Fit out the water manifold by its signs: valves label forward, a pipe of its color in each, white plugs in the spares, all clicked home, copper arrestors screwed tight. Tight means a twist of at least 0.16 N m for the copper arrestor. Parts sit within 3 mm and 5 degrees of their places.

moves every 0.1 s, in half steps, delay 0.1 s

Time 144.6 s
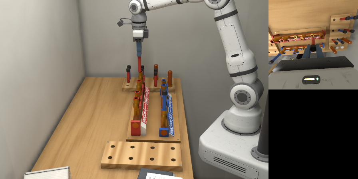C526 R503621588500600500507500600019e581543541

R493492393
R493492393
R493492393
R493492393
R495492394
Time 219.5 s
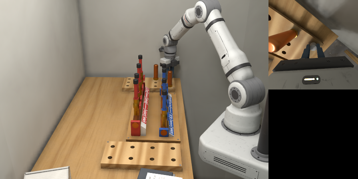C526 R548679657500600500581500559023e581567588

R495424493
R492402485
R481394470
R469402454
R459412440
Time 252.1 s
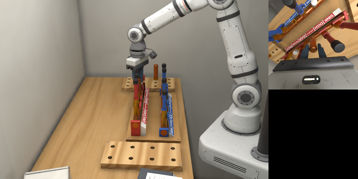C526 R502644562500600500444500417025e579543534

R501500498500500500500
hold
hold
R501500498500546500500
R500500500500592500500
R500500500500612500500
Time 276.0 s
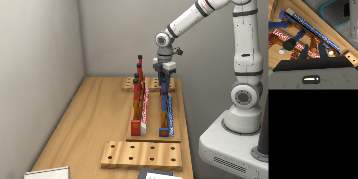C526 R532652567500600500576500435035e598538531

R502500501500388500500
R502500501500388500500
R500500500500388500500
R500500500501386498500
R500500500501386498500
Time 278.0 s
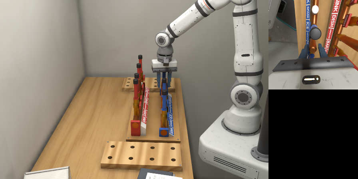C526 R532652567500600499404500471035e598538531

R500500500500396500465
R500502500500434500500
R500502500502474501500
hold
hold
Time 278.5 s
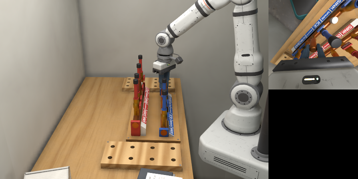C526 R532652567500600500431500428024e598538531

R498502499500502500500
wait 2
R498502499500548500500
R498502499500594500500
R498502499500614500500
R498502499500616500500
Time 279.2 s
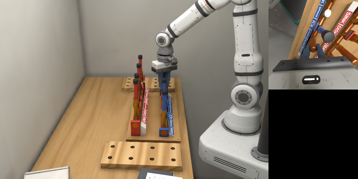C526 R533652567500600500404500473024e597538531

R498502499500616500500
R498502499500614500500
R497502497500616500500
R497502497500616500500
R496502499500616500500
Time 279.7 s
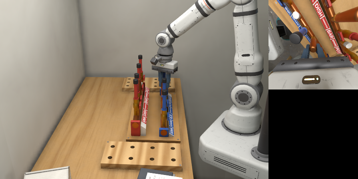C526 R533652567501600500428501569024e597538531

R496502499502616501500
R496502499502616501500
R496502499502616501500
R494502500502616501500
R494502500502616501500
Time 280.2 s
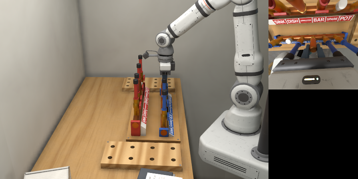C526 R533652567501600499524500597024e597538531

R496502502502616501500
R496502502502614501500
R496502502502614501500
R496502502502616501500
R497502503502616501500
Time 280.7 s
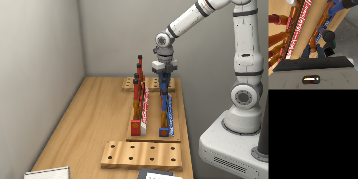C526 R533652567501600499596500529024e597538531

R497502503502616501500
R497502503502616501500
R497502503502616501500
R497502503502616501500
R500502503502616501500
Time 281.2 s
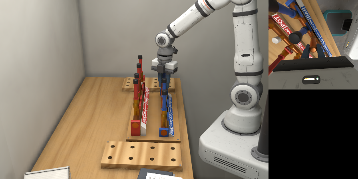C526 R532652567500600499573499432024e597538531

R500502503502616501500
R500502503500616500500
R499502502500614500500
R500502500500606500511
R500500500500568500500
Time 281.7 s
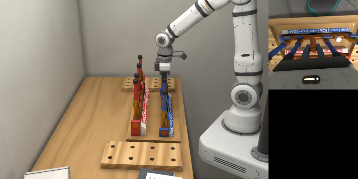C526 R532652567500600499479499402024e597538531

R500500500500526500500
hold
hold
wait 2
R500498500500454500500
R500498500500408500500
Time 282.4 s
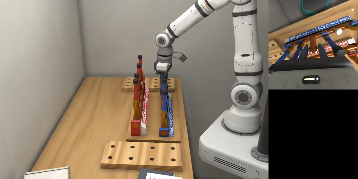C526 R532652567500600499472500404035e597538531

R500500500500388500500
R500500500500388500500
R500500500500388500500
R500500500500386500500
R500500500500386500500
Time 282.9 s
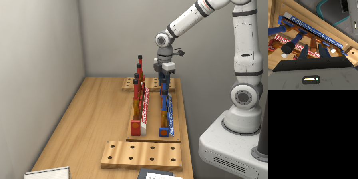C526 R532652567500600499567499426035e597538531

R500500500500388500500
R500500500500388500500
R500500500500386500500
R500500500500386500500
R500500500500388500500
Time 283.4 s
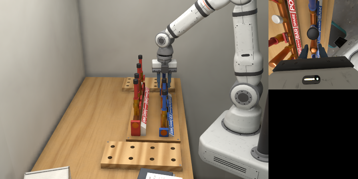C526 R532652567500600499598500521035e597538531

R501500498500388500500
R501500498501386498500
R500498500501386498500
R500498500500388500500
R502500501500388500500
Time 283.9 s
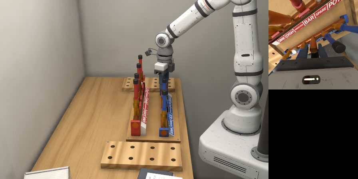C526 R532652567501600500532500595035e597538531

R502500501500386500500
R500500500500386500500
R500500500500388500500
R500500500500388500500
R500500500500388500500
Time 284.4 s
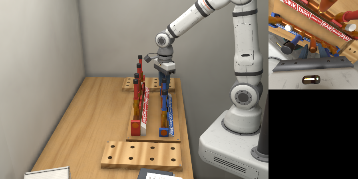C526 R532652567500600500434500575035e597538531

R500500500500386500500
R500500500500386500500
R500500500500388500500
R500500500500388500500
R500498500502386501500
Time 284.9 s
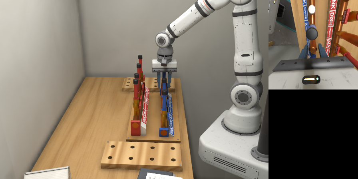C526 R532652567500600499402500481035e597538531

R500498500502394501465
R500500500500434500500
R500502500500476500500
R500502500500496500500
hold
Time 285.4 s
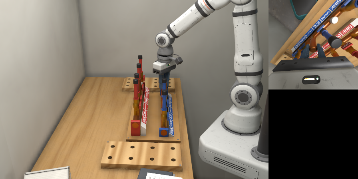C526 R532652567500600500431500428025e597538531

hold
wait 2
R498502499500546500500
R498502499500592500500
R498502499500612500500
R498502499500614500500
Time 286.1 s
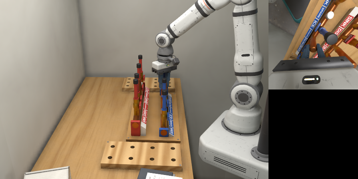C526 R533652567500600500407500463024e597538531

R498502499500616500500
R498502499500616500500
R497502497500614500500
R497502497500614500500
R496502499499616502500
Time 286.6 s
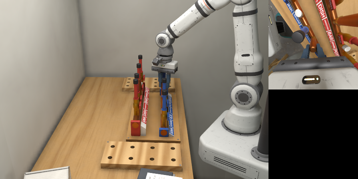C526 R533652567501600500421501561024e597538531

R496502499499616502500
R496502499502614501500
R496502499502614501500
R494502500500614503500
R494502500500614503500
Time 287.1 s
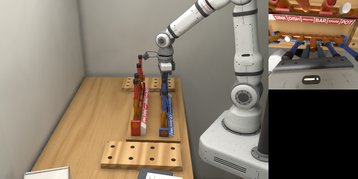C526 R533652567501600500513500599024e597538531

R496502502502616501500
R496502502502616501500
R496502502502614501500
R496502502502614501500
R497502503502616501500
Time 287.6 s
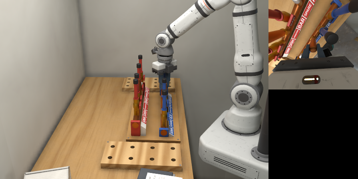C526 R533652567501600499592500539024e597538531

R497502503502616501500
R497502503502614501500
R497502503502614501500
R497502503502614501500
R499502502502614501500
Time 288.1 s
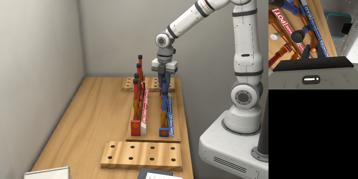C526 R532652567500600499580499440024e597538531

R499502502502616501500
R499502502500616500500
R499502502500614500500
R500502500500606500511
R500500500500568500500
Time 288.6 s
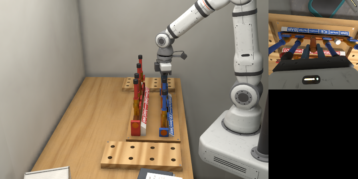C526 R532652567500600499489499401024e597538531

R500498500500526500500
hold
hold
hold
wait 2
R500500500500454500500
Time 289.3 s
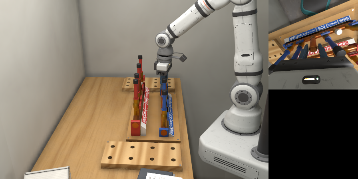C526 R532652567500600499469499405035e597538531

R500500500501408498500
R500500500501390498500
R500500500500388500500
R500500500500386500500
R500500500500386500500
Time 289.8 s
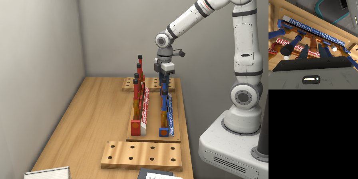C526 R532652567500600500559500419035e597538531

R500500500500388500500
R500500500500388500500
R500500500500386500500
R500500500500386500500
R500500500500388500500
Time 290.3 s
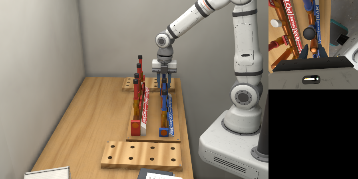C526 R532652567500600500599500511035e597538531

R500500500501388498500
R500500500501388498500
R500500500500386500500
R502498501500386500500
R502498501501388498500
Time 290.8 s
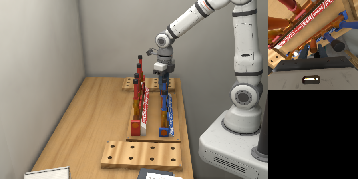C526 R532652567500600500541500591035e597538531

R500500500501388498500
R498500499500386500500
R500500500500386500500
R501500498500388500500
R500500500501388498500
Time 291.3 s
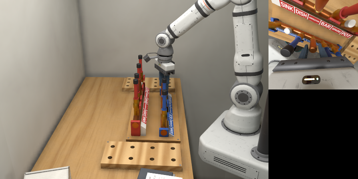C526 R532652567500600500442500581035e597538531

R500500500501388498500
R500500500500386500500
R500500500500386500500
R500500500500388500500
R500500500500388500500
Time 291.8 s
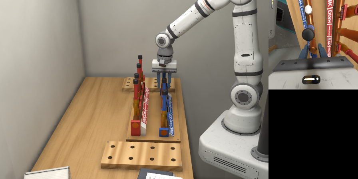C526 R532652567500600500400500491035e597538531

R500498500500388500500
R500498500500394500465
R500500500500432500500
R500502500
hold
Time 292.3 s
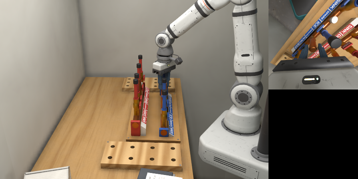C526 R532652567500600500431500428026e597538531

R500502500500500500500
hold
hold
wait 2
R498502499500546500500
R498502499500594500500
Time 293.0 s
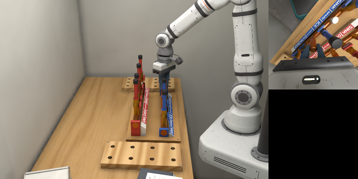C526 R532652567500600500423500437024e597538531

R498502499500614500500
R498502499500614500500
R498502499500614500500
R497502497500616500500
R497502497500616500500
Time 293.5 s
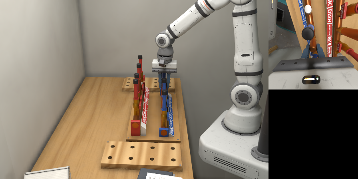C526 R533652567500600500406501534024e597538531

R497502497500616500500
R497502497500614500500
R496502499502614501500
R496502499502616501500
R496502499502616501500
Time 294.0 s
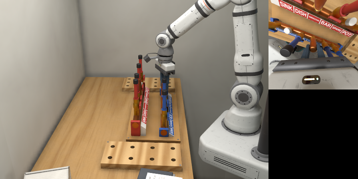C526 R533653567501600500482501598024e597538531

R494502500502616501500
R494502500502614501500
R494502500502614501500
R496502502502616501500
R496502502502616501500
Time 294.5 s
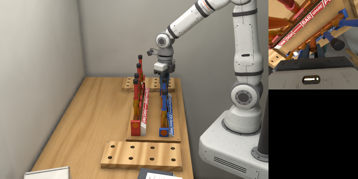C526 R533653567501600499576500565024e597538531

R496502502502616501500
R497502503502614501500
R497502503502614501500
R497502503502616501500
R497502503502616501500
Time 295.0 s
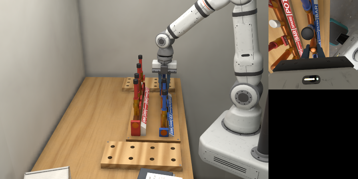C526 R533653567500600499594499467024e597538531

R497502503502614501500
R500502503502614501500
R500502503500616500500
R500502503500616500500
R502502501500616500500
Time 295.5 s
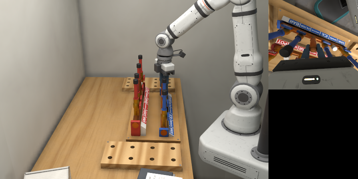C526 R532653567500600499519499402024e597538531

R500500500500606500511
R500500500500568500500
R500498500
hold
hold
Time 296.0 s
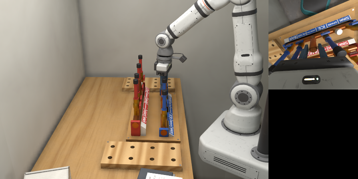C526 R532653567500600499468500405035e597538531

hold
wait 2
R500500500500454500500
R500500500500408500500
R500500500500390500500
R500500500500388500500
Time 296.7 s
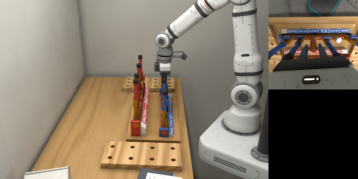C526 R532653567500600499521499402035e597538531

R500500500500386500500
R500500500500386500500
R500500500500388500500
R500500500500388500500
R500500500500388500500
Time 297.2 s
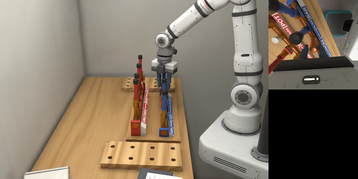C526 R532653567500600499595500469035e597538531

R500500500500388500500
R500500500500386500500
R500500500500386500500
R500500500500388500500
R500498500500388500500
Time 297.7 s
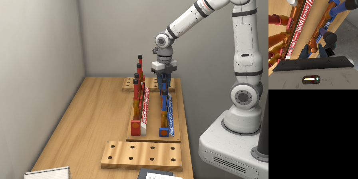C526 R532653567500600499575500566035e597538531

R500498500502388501500
R501500498502388501500
R503500500501386498500
R500500500501386498500
R499500502500388500500
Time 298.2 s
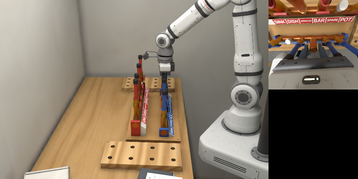C526 R532653567500600500480500598035e597538531

R500500500500388500500
R500500500500388500500
R500500500501386498500
R500500500501386498500
R500500500500396500465
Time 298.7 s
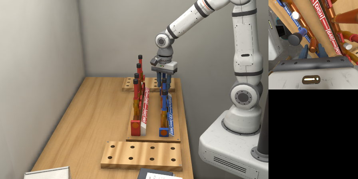C526 R532653567501600500405500533035e597538531

R500500500500434500500
hold
R500502500500496500500
hold
hold
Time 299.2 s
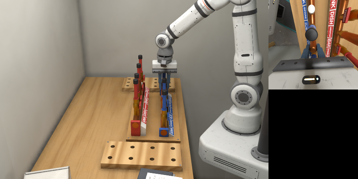C526 R533653567501600500400501504024e597538531

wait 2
R497502500499544502500
R497502500500588503500
R497502500502608501500
R497502500499610502500
R497502500500610503500
